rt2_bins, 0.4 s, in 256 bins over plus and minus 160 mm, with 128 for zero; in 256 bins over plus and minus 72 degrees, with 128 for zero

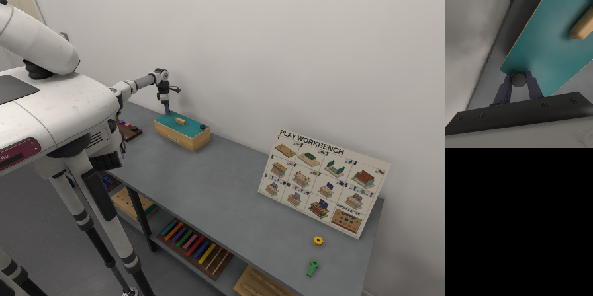R 824 341 937, -1 0 -100, -72 -70 0, 30. Base. Camera -51 -714 1651, 64 47 -61, 58 -81 -3

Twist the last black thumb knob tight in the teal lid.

0 128 128 128 128 127 51 204 128 128 128
